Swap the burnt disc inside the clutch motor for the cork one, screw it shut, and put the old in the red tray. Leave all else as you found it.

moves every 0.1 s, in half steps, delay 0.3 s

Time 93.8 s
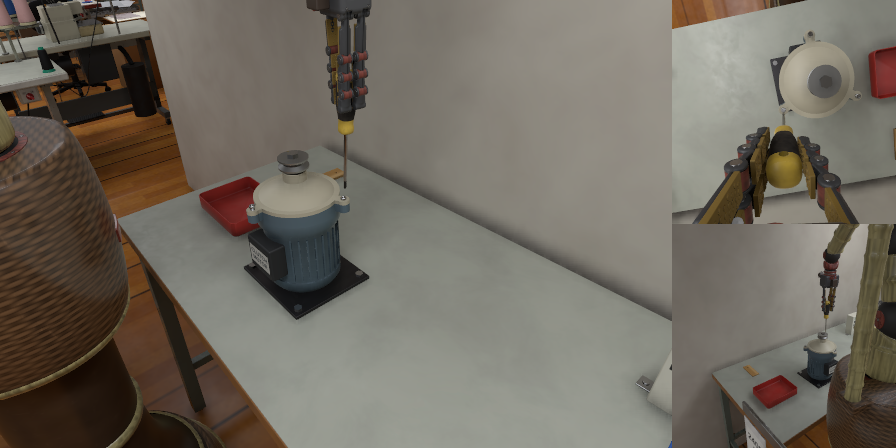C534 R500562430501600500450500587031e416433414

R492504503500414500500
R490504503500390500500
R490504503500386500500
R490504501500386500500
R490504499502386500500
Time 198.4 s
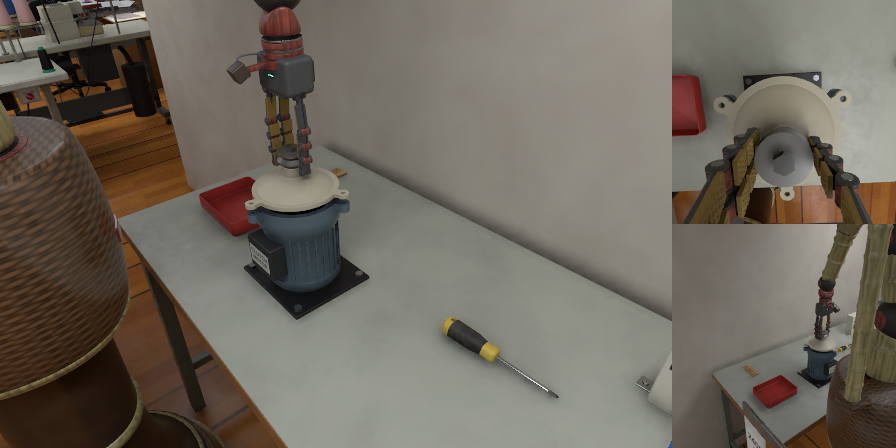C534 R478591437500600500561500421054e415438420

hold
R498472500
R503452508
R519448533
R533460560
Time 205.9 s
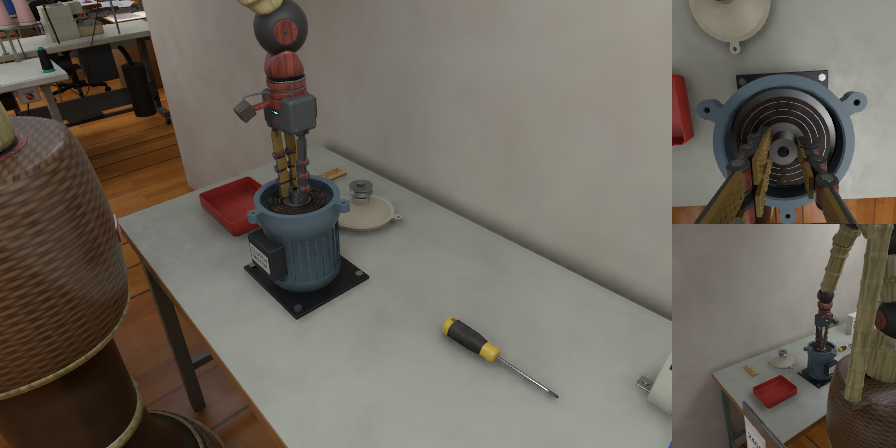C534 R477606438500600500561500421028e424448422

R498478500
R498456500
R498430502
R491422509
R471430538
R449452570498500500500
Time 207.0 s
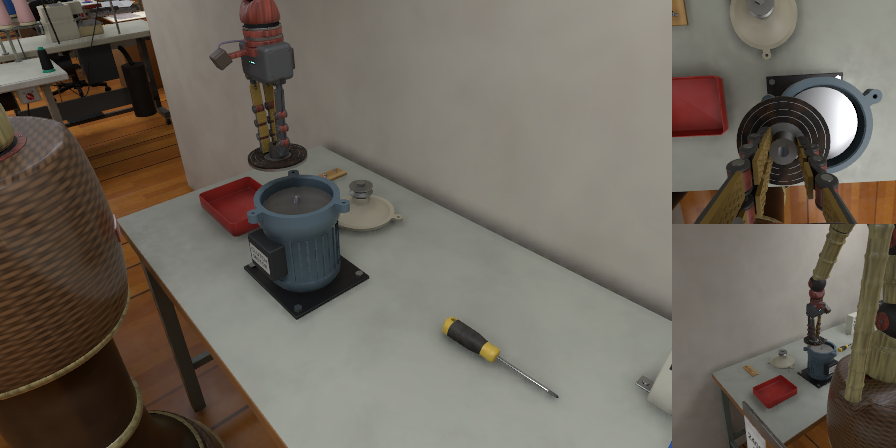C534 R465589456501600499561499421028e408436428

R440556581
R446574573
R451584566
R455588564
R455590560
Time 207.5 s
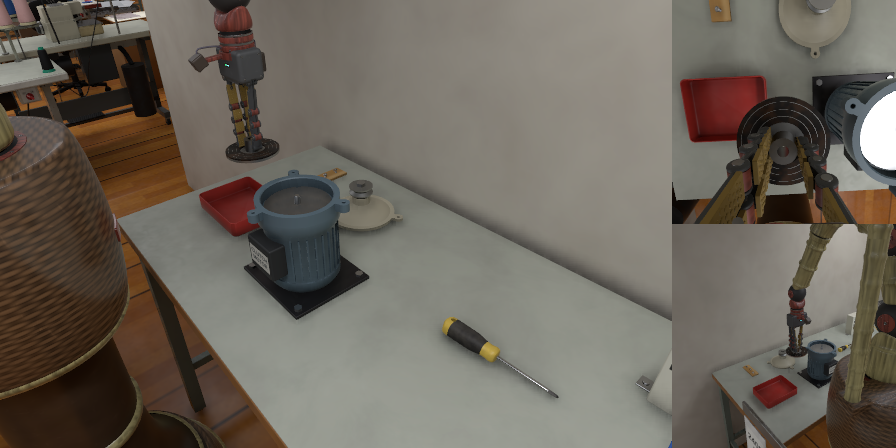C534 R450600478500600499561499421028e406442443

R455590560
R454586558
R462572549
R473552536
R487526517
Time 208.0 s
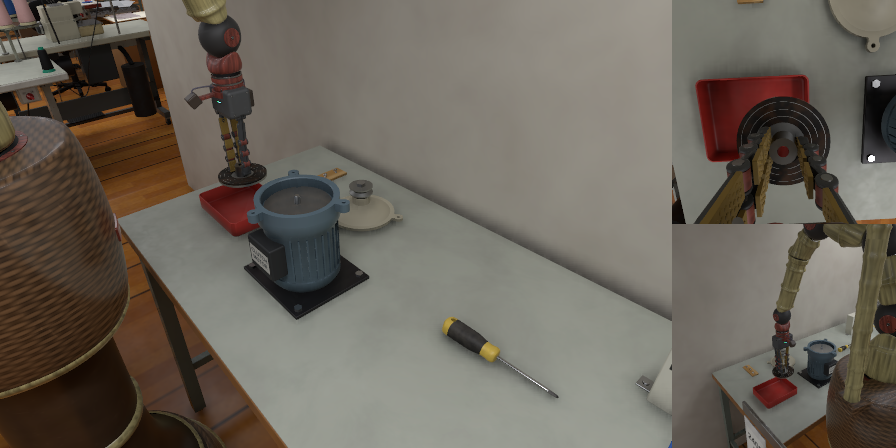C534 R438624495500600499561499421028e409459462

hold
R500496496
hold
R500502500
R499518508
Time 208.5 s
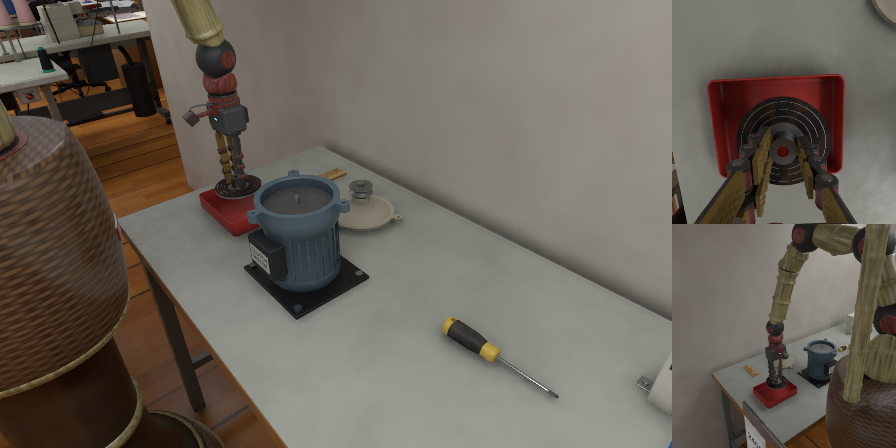C534 R435631500500600500561500421028e409465467

R499538512
R499556510
R498564506
R498556500
R498540496502500498522
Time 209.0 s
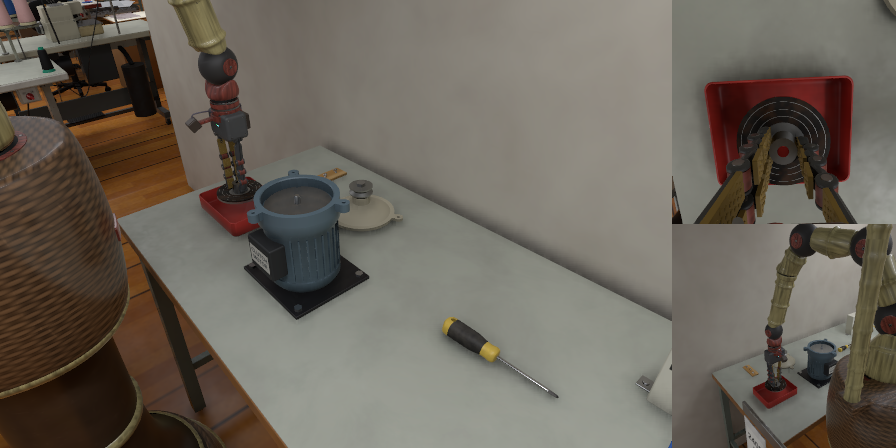C534 R435639502500600500561500421028e411472471

R500518496
hold
hold
hold
hold
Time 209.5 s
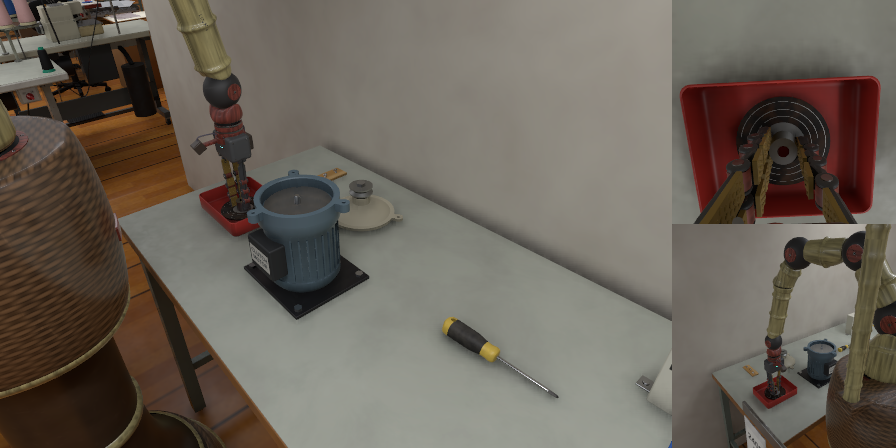C534 R435649502500600500561500421028e413480474

hold
hold
R498496498
hold
hold
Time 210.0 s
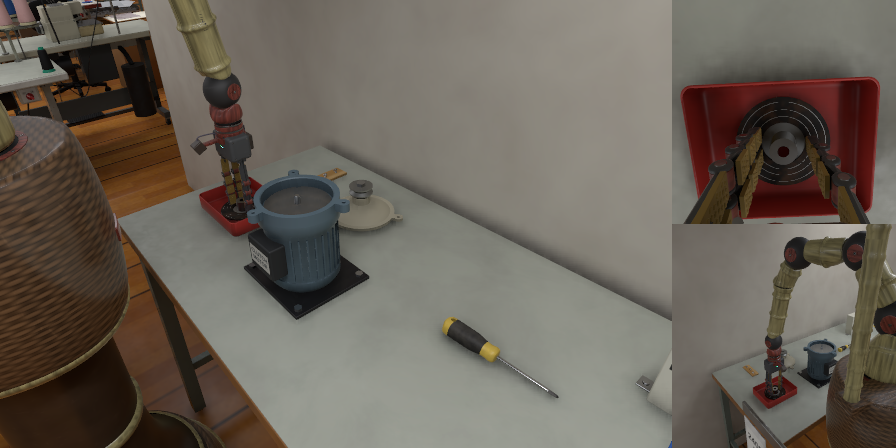C534 R435648502500600500561500421050e413480474

hold
R500474498
R500448494
R498422478
R492418452
R490440421
R488470395
R485488381498500502500
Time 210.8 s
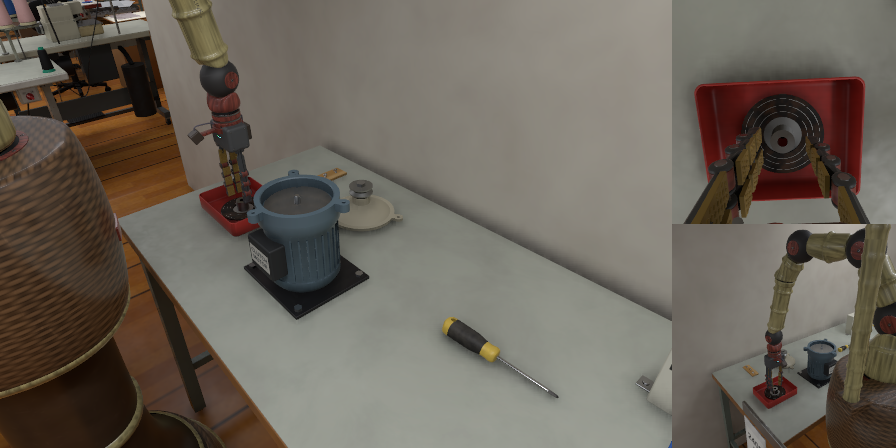C534 R435640501501600500561500421050e411473471

R487490383
R485490383
R485490383
R489488381
R494490380
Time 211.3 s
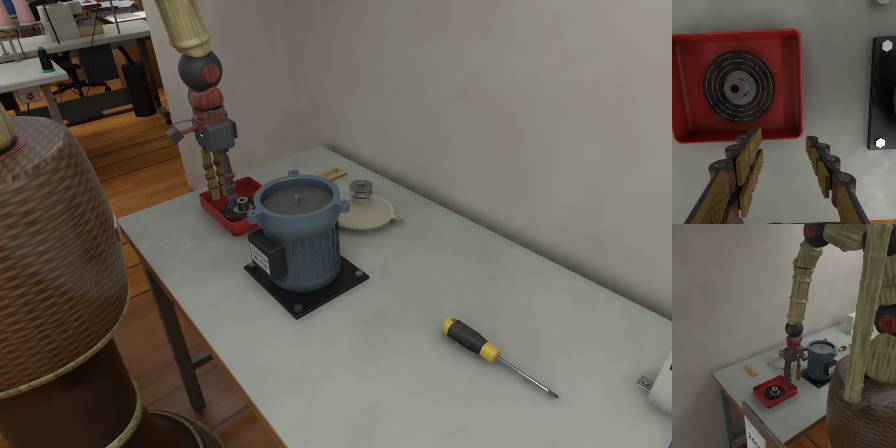C534 R432631473500600501561500421050e413460453

R503490381
R513492385
R525492388
R533494389
R546492392
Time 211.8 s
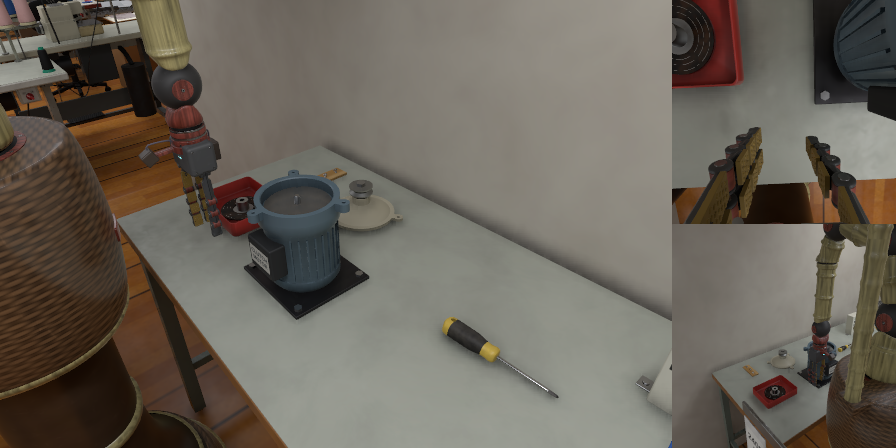C534 R430629443501600500561500421050e421456435

R556492395
R568494402
R575494408
R581494411500500500500
R585494413
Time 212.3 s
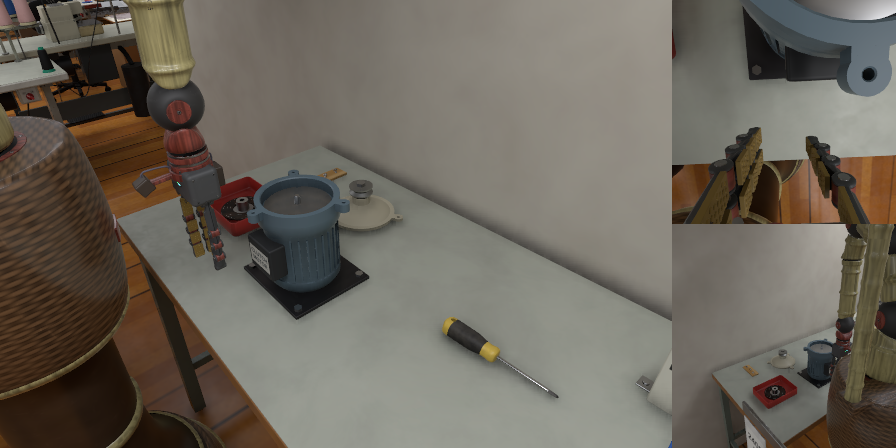C534 R440629416500600500561500421050e434456412

R585496413
R587494413
R583494413
R579496413
R578498416
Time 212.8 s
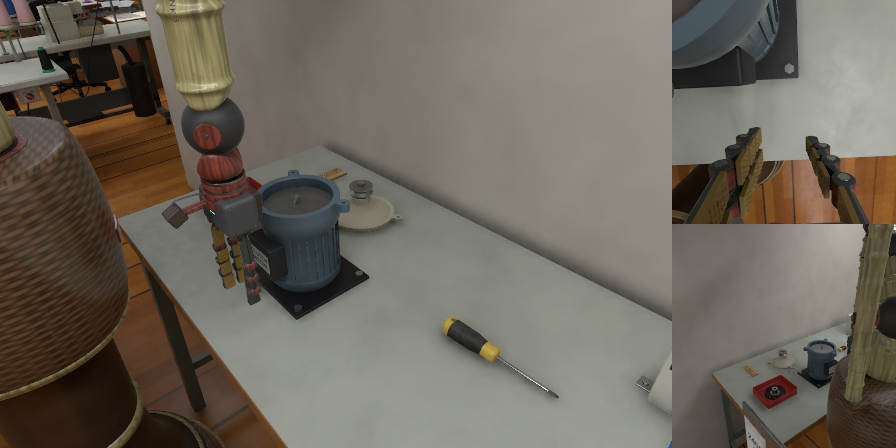C534 R461629393499600500561501421050e444456392

R580498415
R578498416
R576498416
R578498416
R578498416
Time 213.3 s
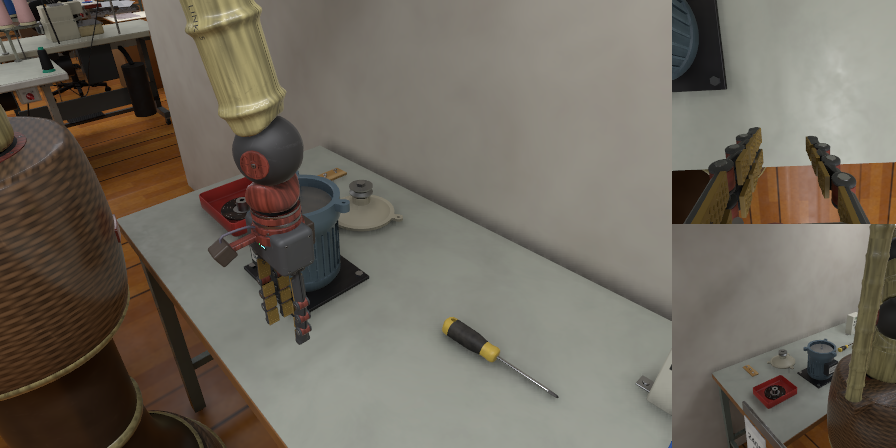C534 R482628371499600501561501421050e446462378

R578496416
R576496416
R578496418
R578496418
R576496418
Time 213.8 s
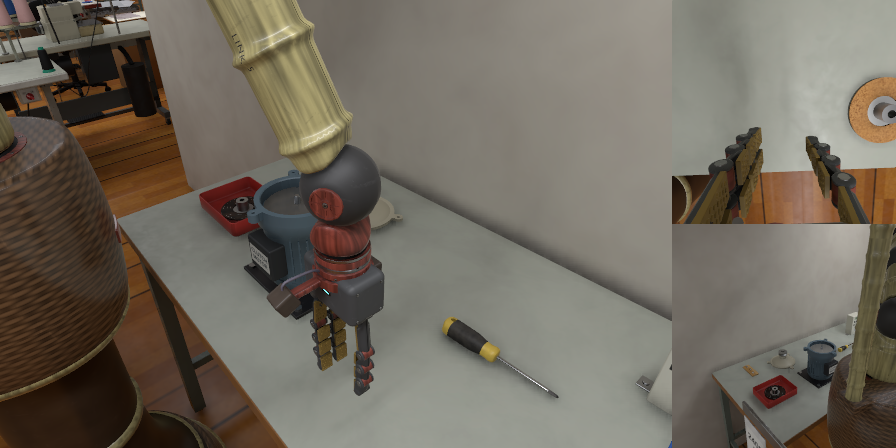C534 R502628348499600501561501421050e450472367

R572496418
R559498433
R544496450
R522496476
hold
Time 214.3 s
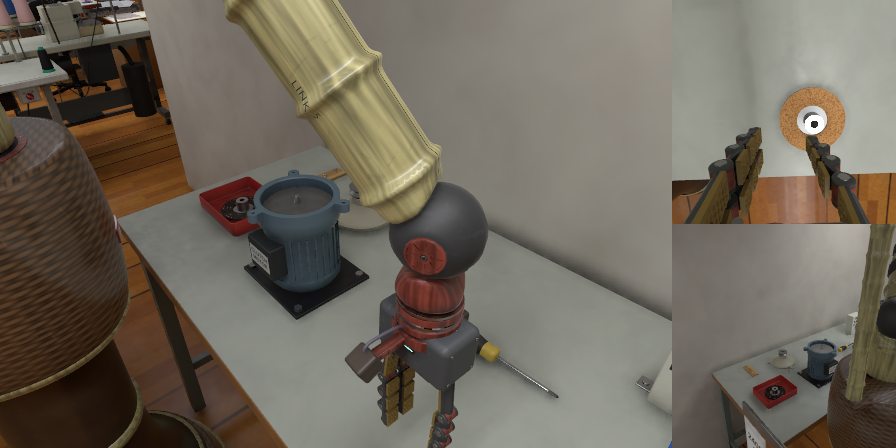C534 R522628327499600501561501421050e454487358

hold
hold
hold
hold
hold
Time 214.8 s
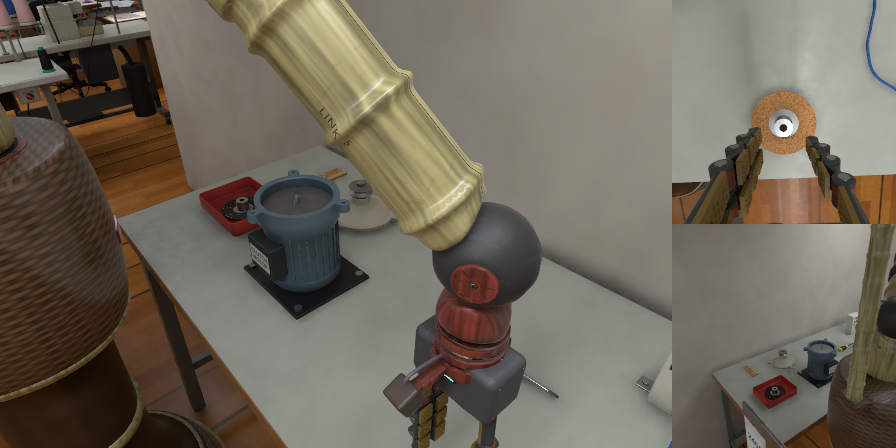C534 R526628322500600500561500421050e454490357

hold
hold
R496494504
hold
R498494504
hold
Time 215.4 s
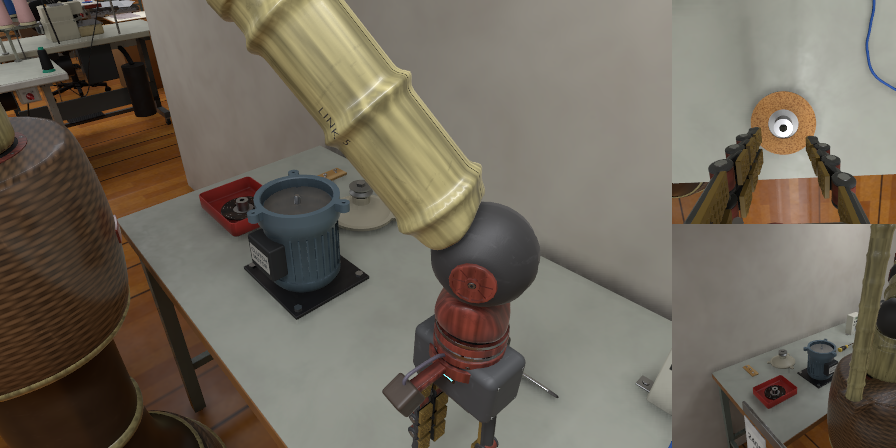C534 R526628322500600500561500421050e454490357

hold
hold
R496520500500500500496
R496546500
R494572502
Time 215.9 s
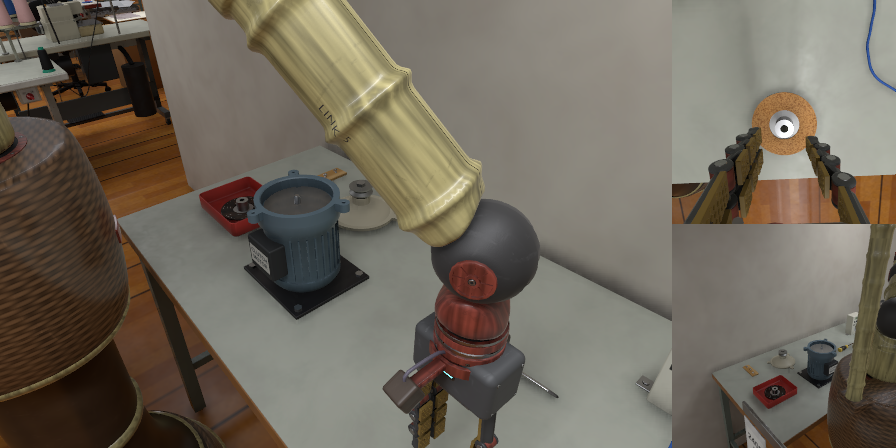C534 R526628323500600500561500421050e454490357

R498578500
R496572502
R496554502
R496526502
R496508500
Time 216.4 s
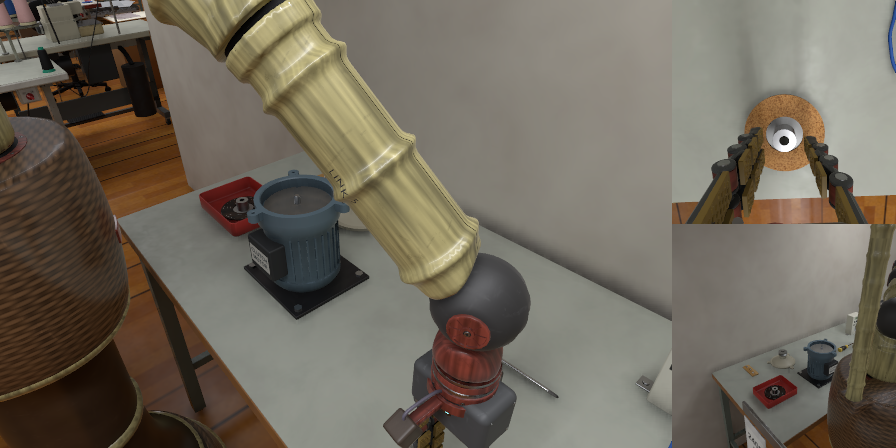C534 R526645323499600501561501421046e457504356

R498496500
R498494500500500498460
R498496500500500498460
R498496500500500500460
hold
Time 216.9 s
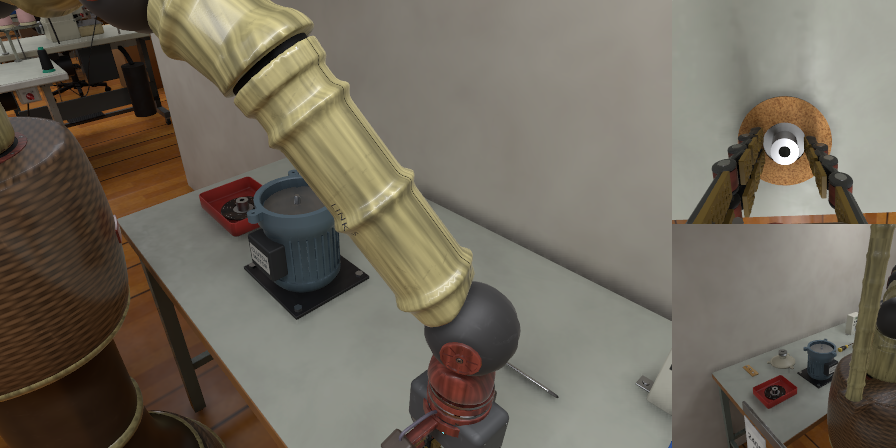C534 R526649323500600500561500421046e457507356

R498494502500500500460
R496496502500500500464
hold
hold
hold
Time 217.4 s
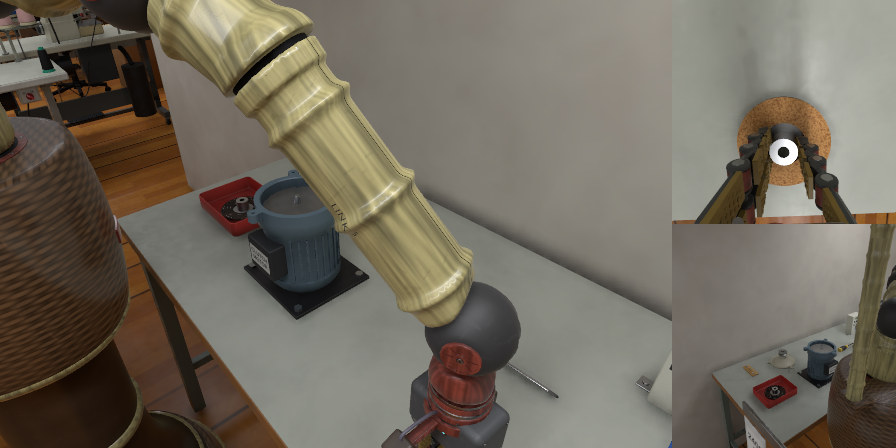C534 R526649323500600500561500421028e457507356

hold
R496472502
R493446507
R482422528
R462414553
R449414570500500500500
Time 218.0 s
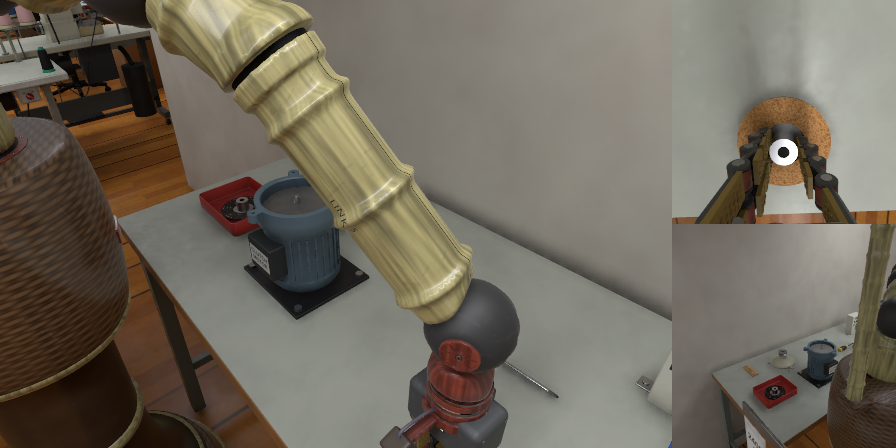C534 R526645323500600500561500421027e457502356

R448418574
R446422577
R448422576
R446422575
R446422577
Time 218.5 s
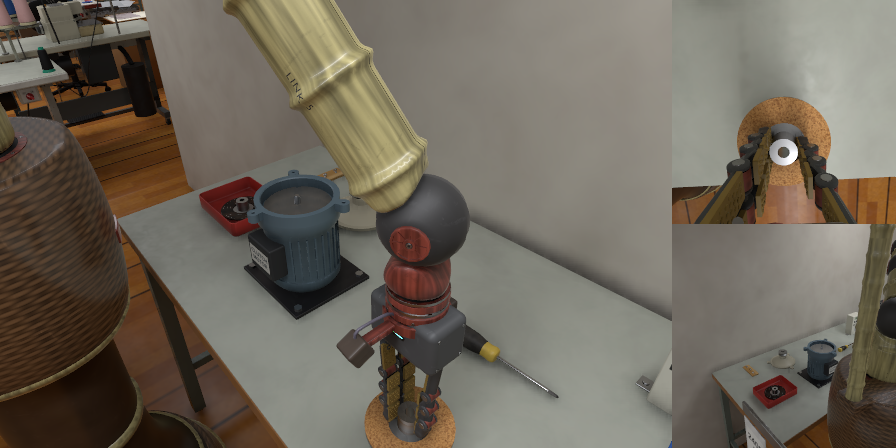C534 R515625340501600500561499421027e451475365

R446424577
R448424580
R449430584
R451436590
R453444594
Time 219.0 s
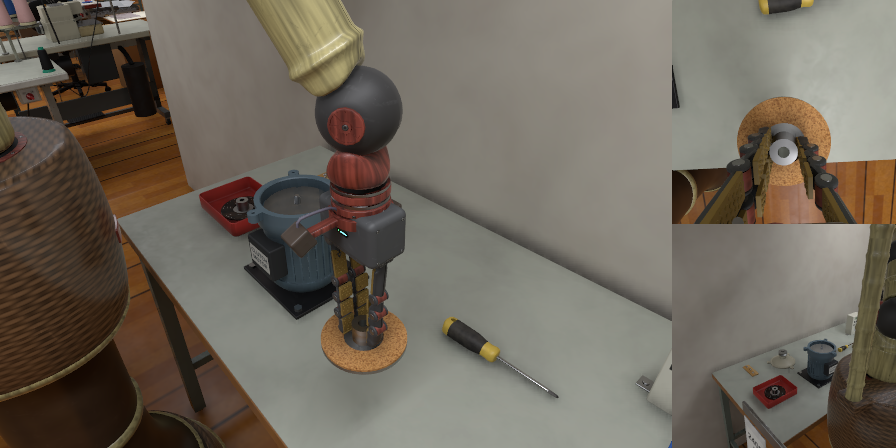C534 R503609357501600500561499421027e443457375

R456450600
R458458604
R460466607
R465474611
R469482615
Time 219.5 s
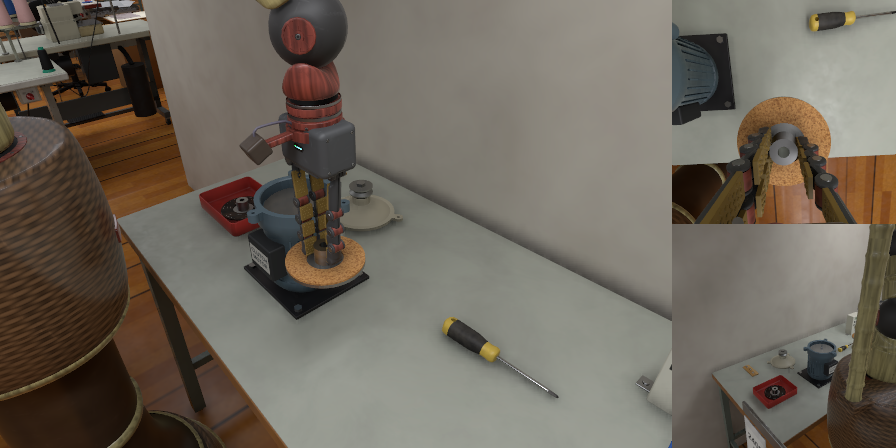C534 R490594383501600500561499421027e430439393

R471490615
R473494614
R475496616
R475496616
R476502608
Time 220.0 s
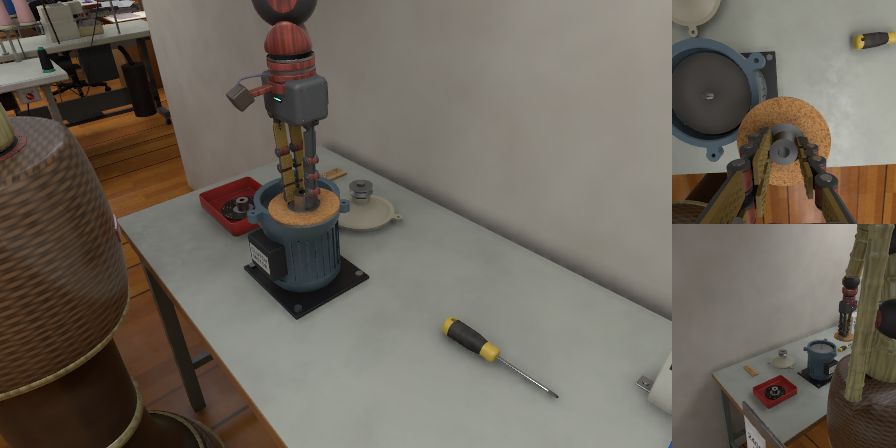C534 R482591412500600500561500421027e424434408

R479510594
R487526559
R494536529
R498528506
R500510498500500500500
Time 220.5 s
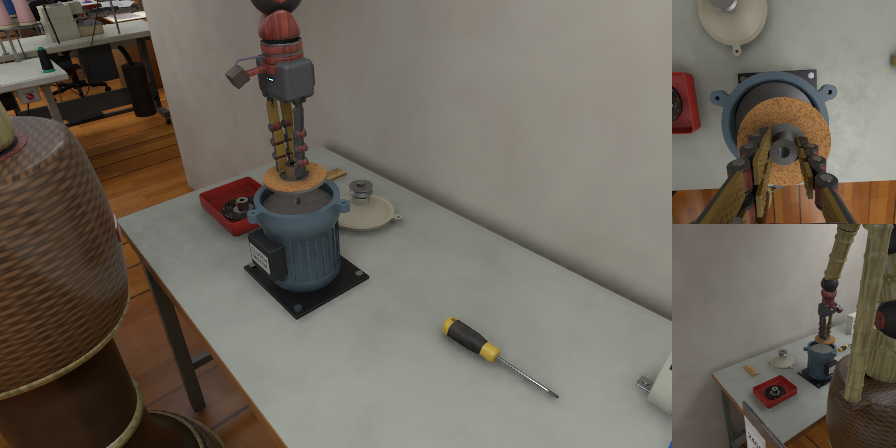C534 R477593437500600500561500421027e423435422

hold
hold
hold
hold
R502496500
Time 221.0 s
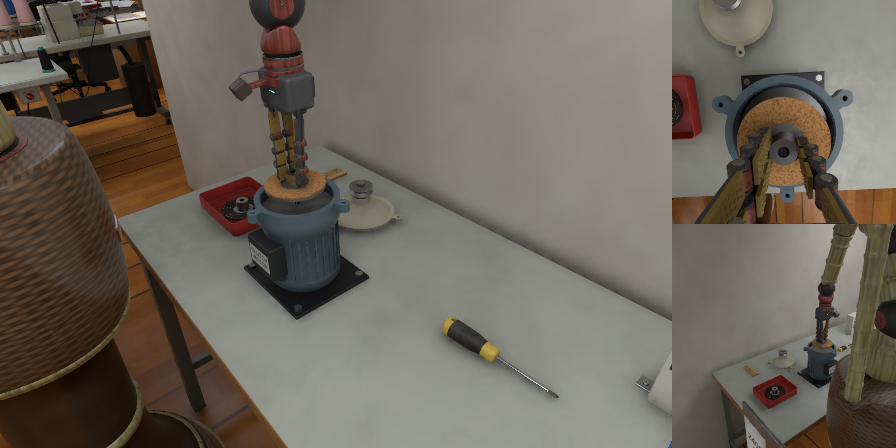C534 R477597438500600500561500421027e426438423

R502498498
hold
hold
hold
R498508500
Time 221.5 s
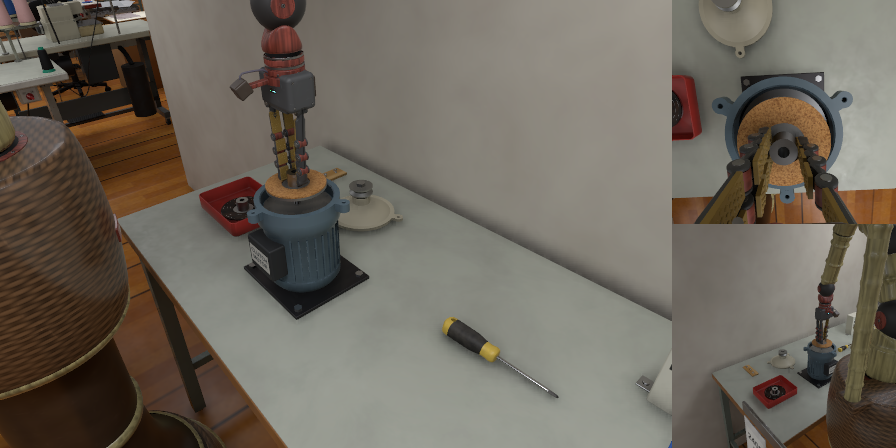C534 R478598438500600500561500421027e426438423

R498520500
R498530500
R498528500
R496526498
R496524498
R498516498
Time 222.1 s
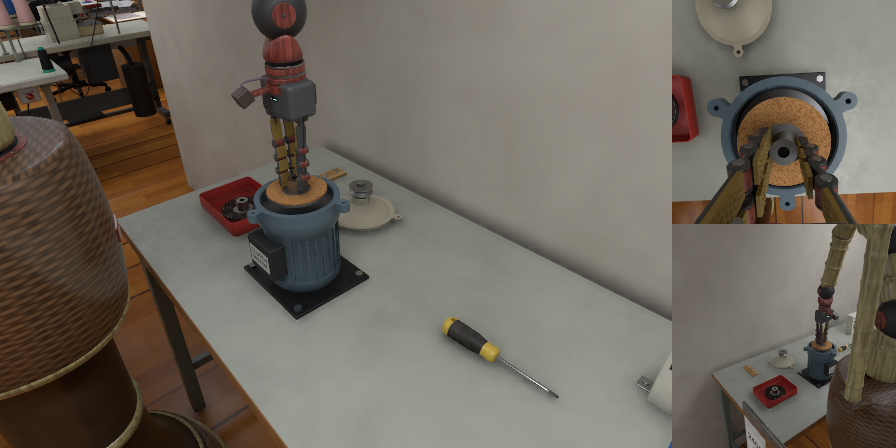C534 R478603438500600500561500421027e430442424

hold
hold
R498500500500500500523
hold
hold
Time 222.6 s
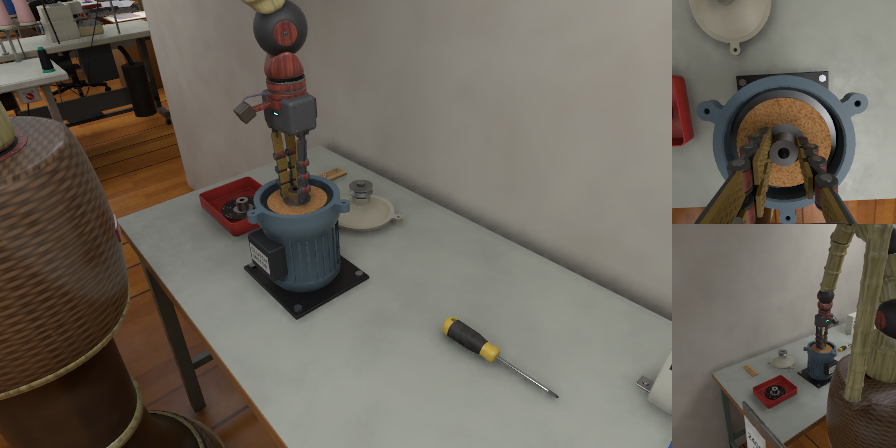C534 R478607438500600500561500421027e432444425

hold
hold
R498498498
hold
hold
hold
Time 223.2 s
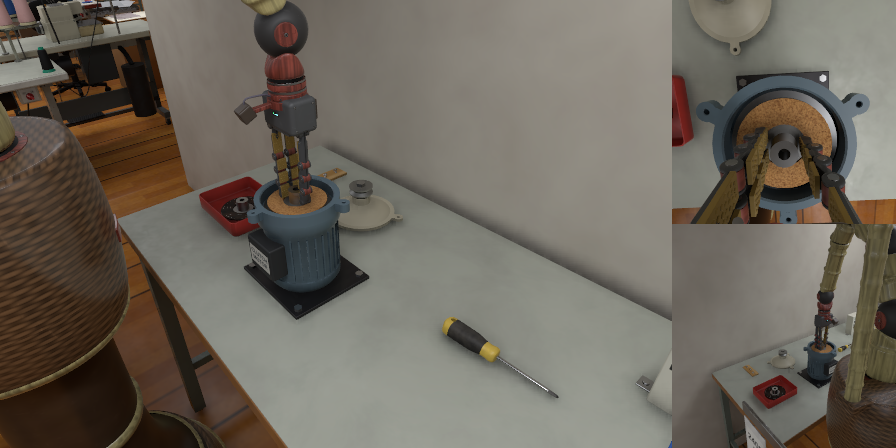C534 R478607438500600500561500421045e432445425

hold
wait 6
R498472498
R500448502500500500529
R516434529
R529440558
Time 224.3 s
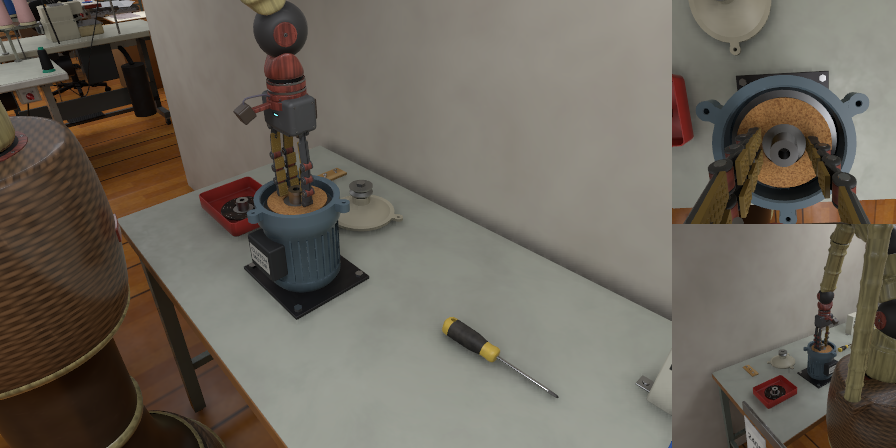C534 R477606438500600500561500421050e431444424

R549456586
R558474598
R560488604
R558494602
R556510598
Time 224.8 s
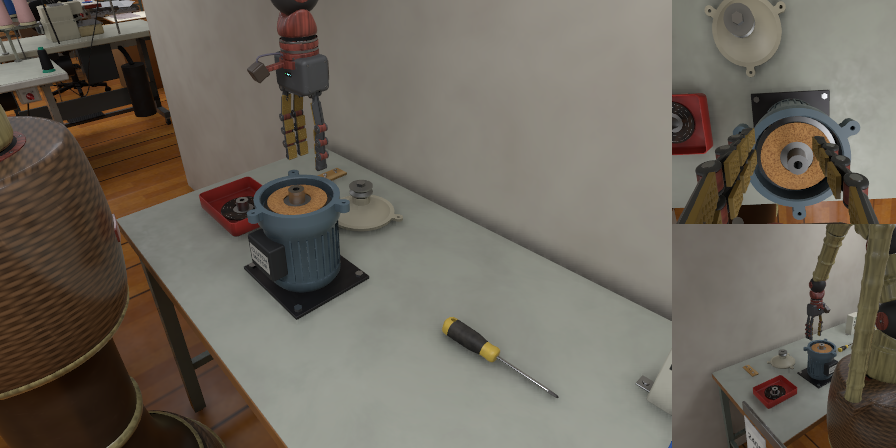C534 R487594453500600499561500421073e427441431

R554528594
R549552586
R544572577
R535590561
R528596548
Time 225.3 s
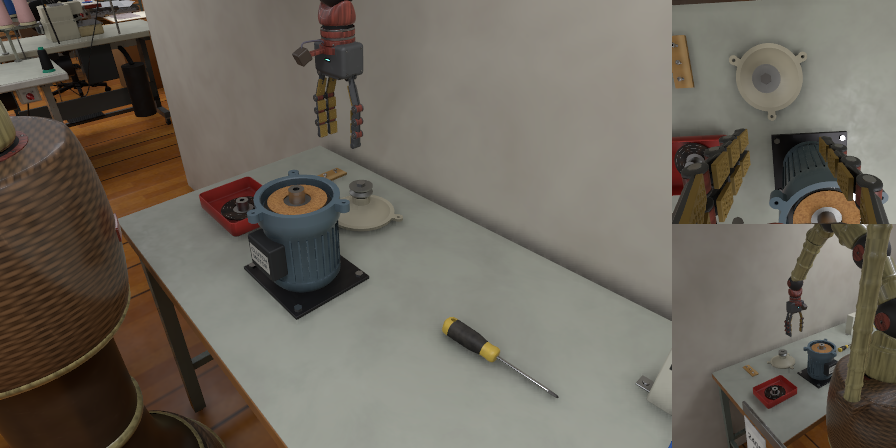C534 R501599479499600499561500421080e436455445

R521582534
R514560523
R507530509
R500510500
hold
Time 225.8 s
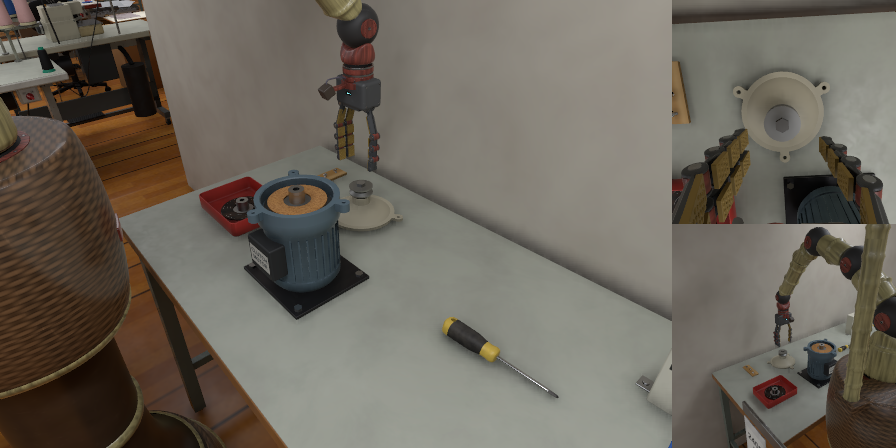C534 R509620492499600499561500421080e445475455

hold
hold
hold
R500498498
R500498496
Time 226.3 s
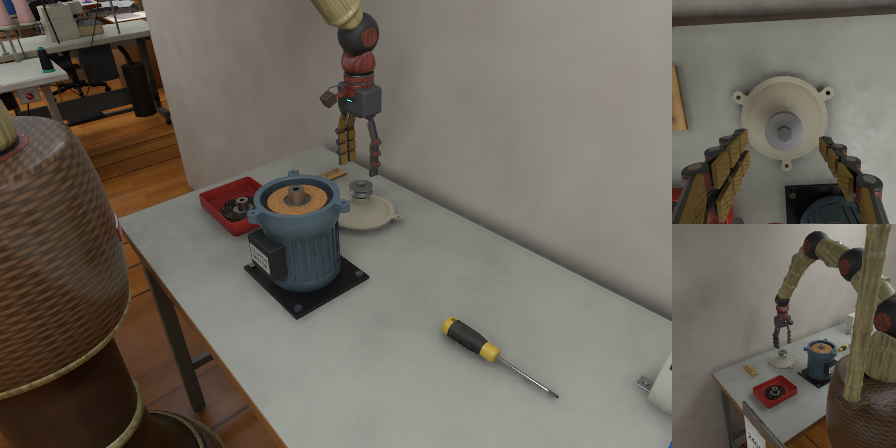C534 R509622492500600500561500421079e445477455

hold
R500496496
hold
hold
R498518498
R500540498
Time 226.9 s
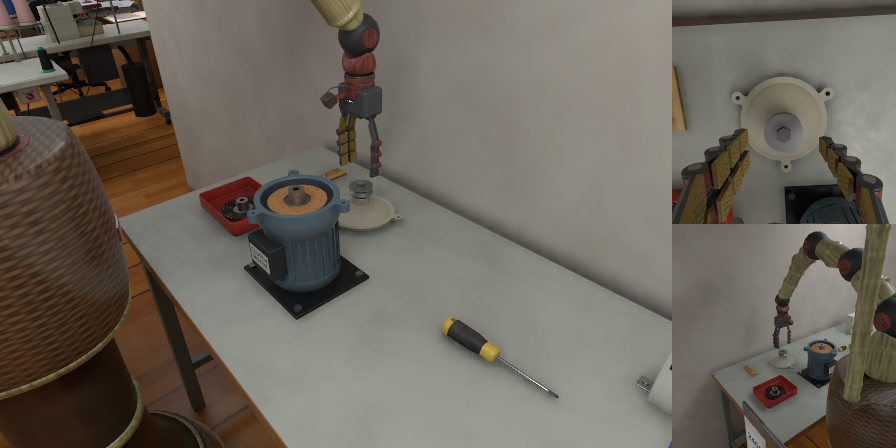C534 R509622492500600500561500421080e445477455

R498564498500502500500
R502568500
R498564498
R498548498
R498524496
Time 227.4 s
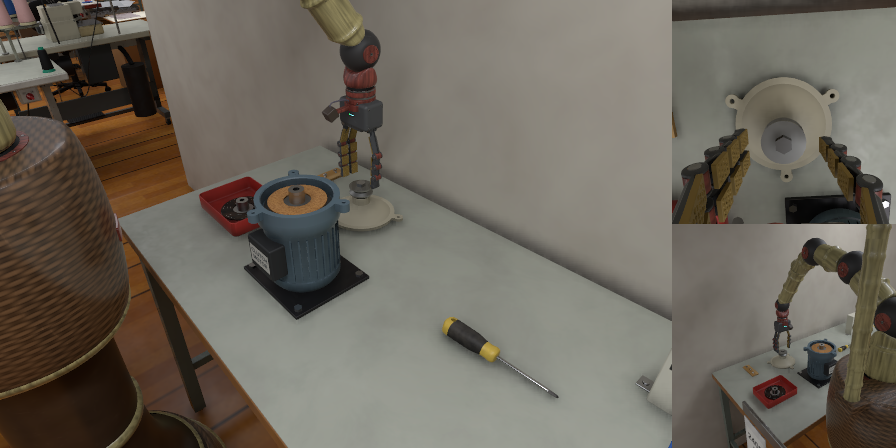C534 R509631493500600500561500420079e447483456

hold
R500496498
R498496498500500500460
R500498498500500500460
R500496498500500500460
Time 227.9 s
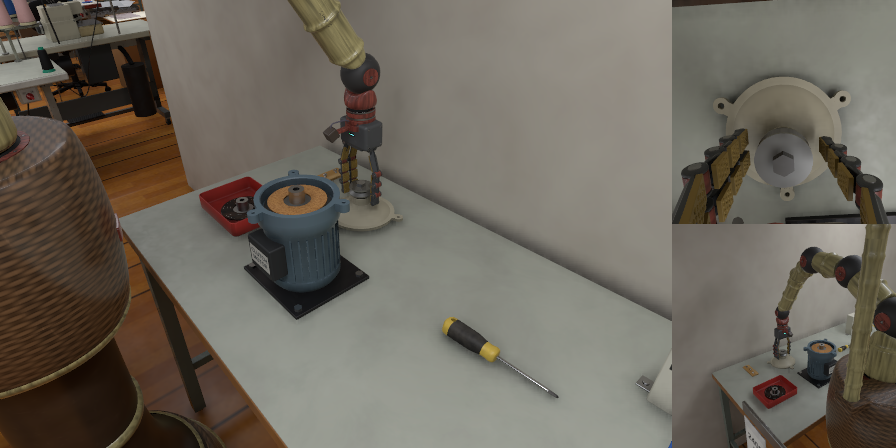C534 R509640493500600500561500420080e449491457

hold
R498496498502500500460
R498496498502500500460
R500496496500500500460
R500496496500500500460
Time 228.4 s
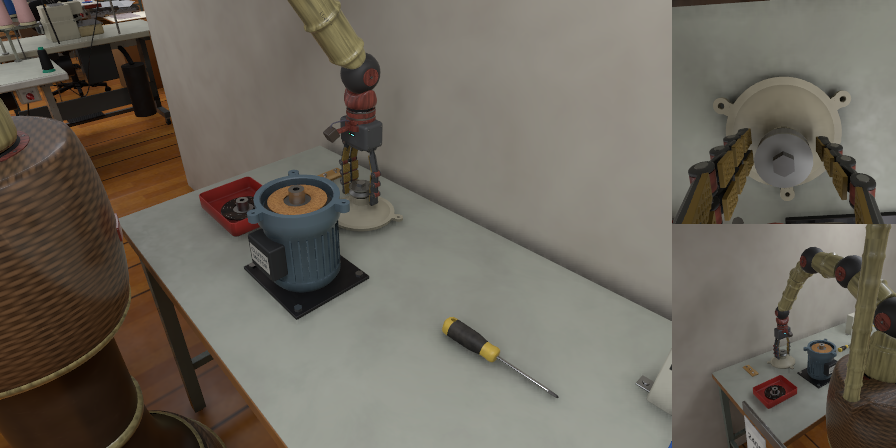C534 R509641493500600500561500420064e449491457

R500496498500500500490
R500496498500500500490e508506505
R500496498500500498490
hold
hold
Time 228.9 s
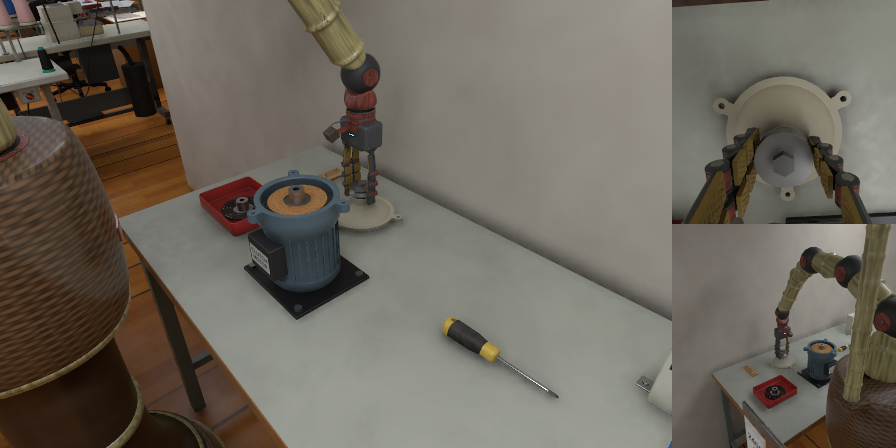C534 R509641493500600500561500420054e450491457

R498496496500500500500
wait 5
R498494498
hold
hold
R498470498
R500444498
R502410500
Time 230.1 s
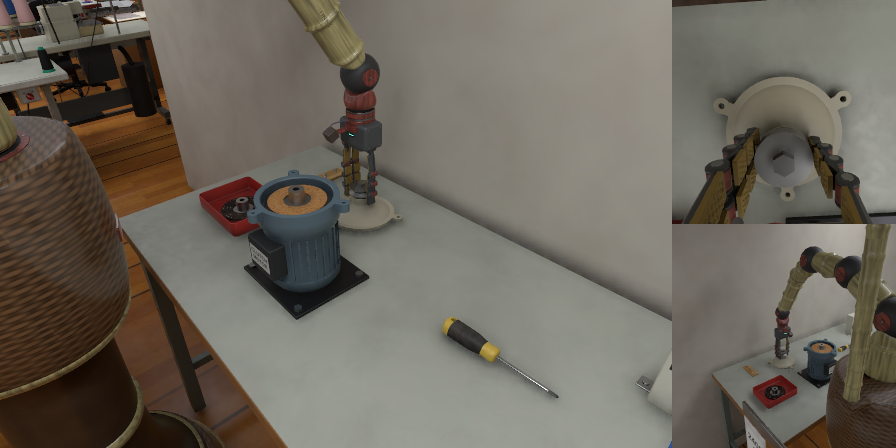C534 R509641493500600500561500420054e450491457

R500388498
R500374498
R500370498
R500370496
R497370492
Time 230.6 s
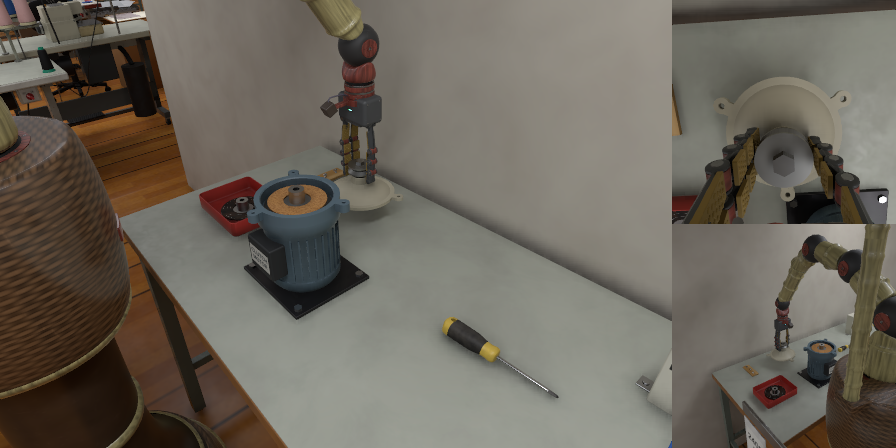C534 R509620492500600500561500420054e444475455

R490374479
R479382462
R465402437
R453424415
R444454400
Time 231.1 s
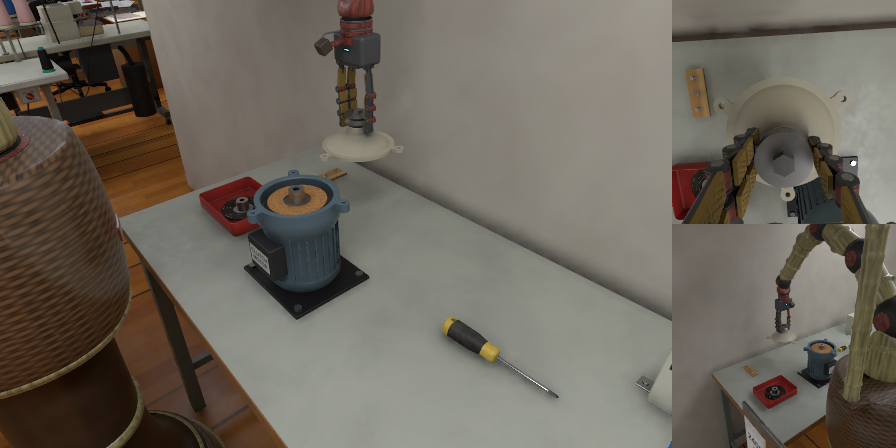C534 R507590489500600500561500421054e434454447

R442476396
R439494394
R439502392
R437502393
R437504395
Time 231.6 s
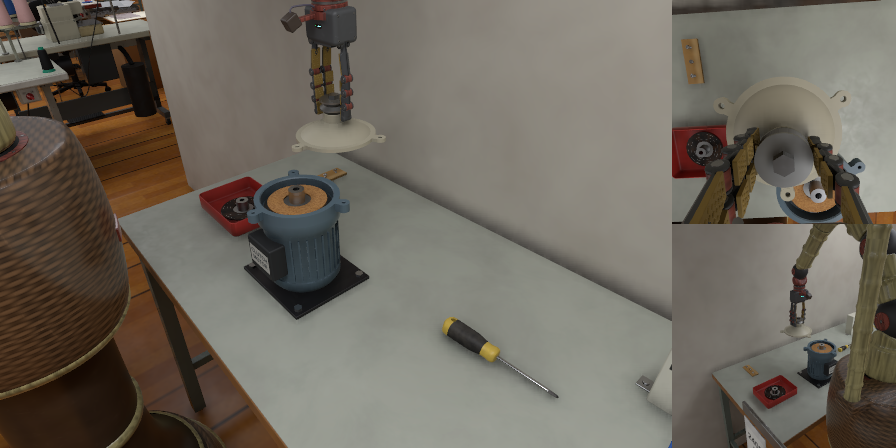C534 R493580465501600501561500421054e423438433

R444508404
R453516419
R470530448
R486536477
R496526496
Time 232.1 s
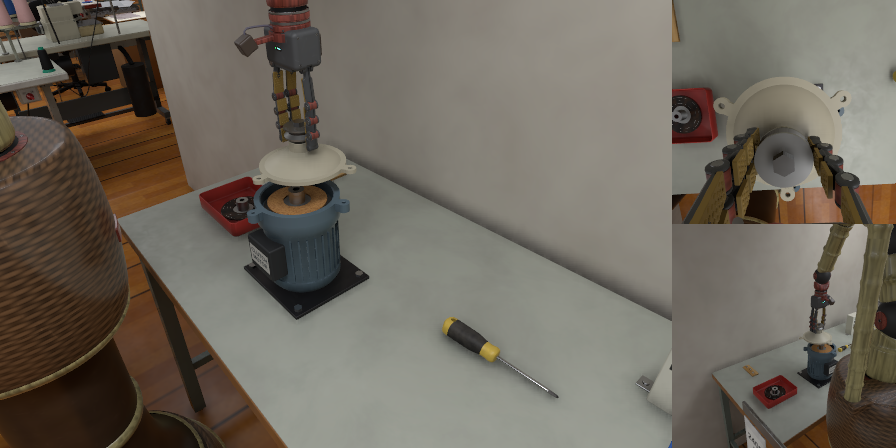C534 R480583442501600501561500420054e417432423

hold
hold
hold
hold
hold
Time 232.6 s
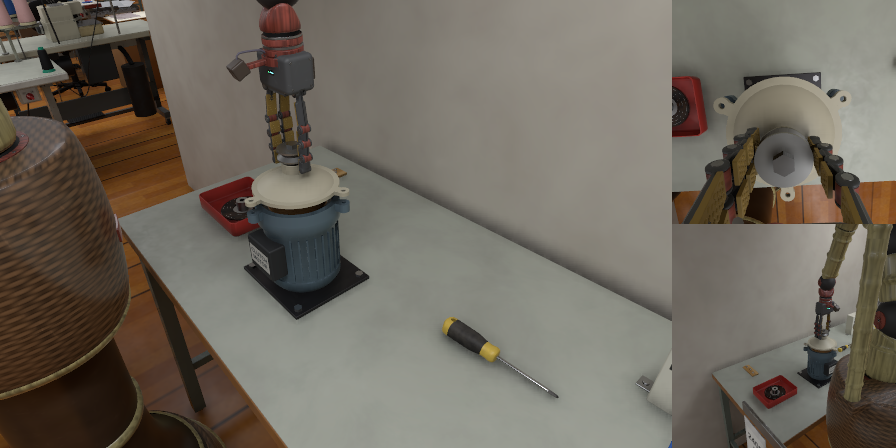C534 R478590438500600500561500420054e420434421

R502496500500498500500
hold
hold
hold
hold
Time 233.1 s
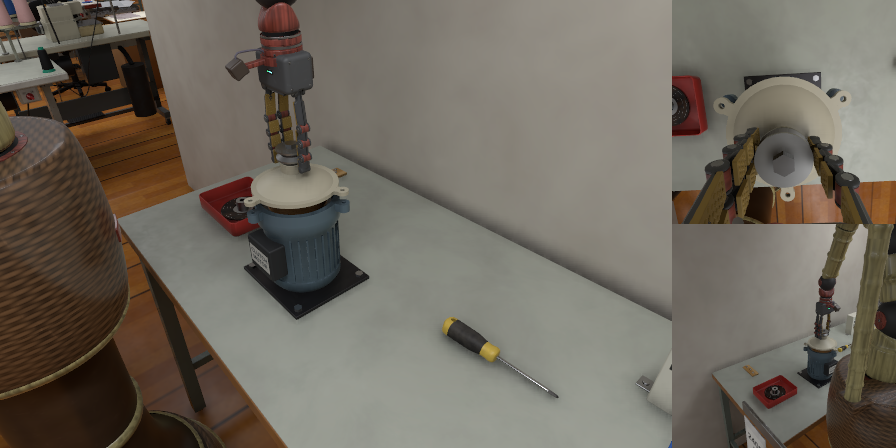C534 R478590438500600500561500421054e420434421

R498502498500502500500
R498508500
R498512500500502500500
R498510500
R496508498
